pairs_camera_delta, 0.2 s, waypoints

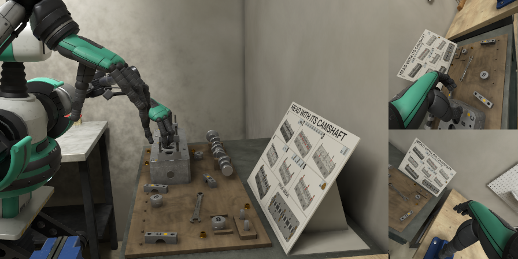R -146 -29 629, 5 97 25, 100 -7 5, 96, tips 15 -12 123, 21 106 124, 4 106 125, -13 107 122, -28 104 102. L -111 37 1125, 12 93 35, -78 -13 61, 47, tips 15 -15 124, 23 -78 125, 7 -77 125, -10 -40 66, -22 -39 59. Base. Camera 1341, -5 -97 -26

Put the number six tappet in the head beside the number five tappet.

R: position x=+0 y=+0 z=+0 thumb thumb_x=+0 thumb_y=+0 thumb_z=+0 index index_x=+0 index_y=+0 index_z=+0 | L: position x=+0 y=+46 z=-36 rotation rx=-2.1 ry=+6.9 rz=+3.9 grip=-1 thumb thumb_x=+0 thumb_y=+0 thumb_z=+0 index index_x=+0 index_y=+0 index_z=+0 middle middle_x=+0 middle_y=+0 middle_z=+0 ring ring_x=+0 ring_y=+0 ring_z=+0 little little_x=+0 little_y=+0 little_z=+0 | base forward=+0 left=+0 turn_left=+0.0
